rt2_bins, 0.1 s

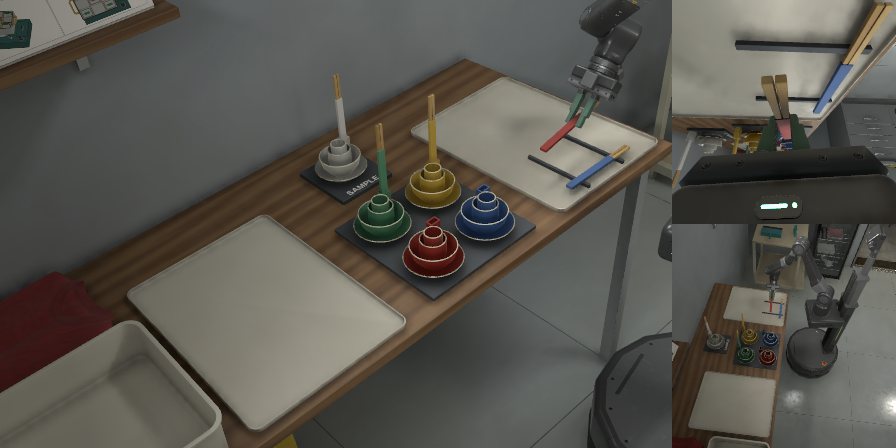R 473 -101 102, 13 63 -76, -99 10 -8, 17. Base. Camera -182 1431 1155, 54 -56 -63, -77 -63 -11

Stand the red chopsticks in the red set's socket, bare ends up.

0 129 133 142 118 121 137 237 128 128 128
